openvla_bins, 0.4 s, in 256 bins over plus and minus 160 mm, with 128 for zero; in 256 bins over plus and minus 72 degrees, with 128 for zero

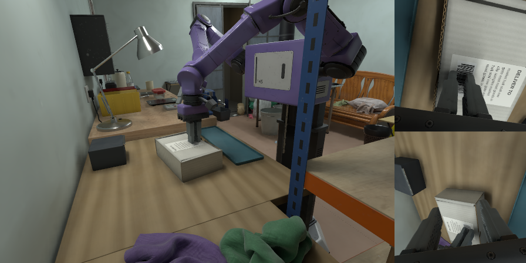R -46 -109 852, -34 94 -7, 77 32 56, 60. L -11 25 719, 3 95 32, -87 18 -46, 14. Base. Camera 340, -6 -94 -33

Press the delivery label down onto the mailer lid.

128 128 128 128 128 128 162 143 84 110 128 128 128 164 128 128 128
